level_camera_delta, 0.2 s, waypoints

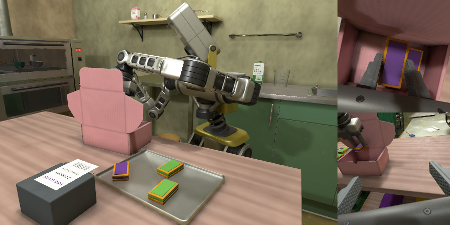R -285 174 1176, -21 15 -97, -98 -7 20, 110. L -196 228 803, -18 91 -36, -90 0 43, 36. Base. Camera 1201, 0 27 96, 100 -1 0

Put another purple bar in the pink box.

R500500500 L500502500500500500499 B500500500
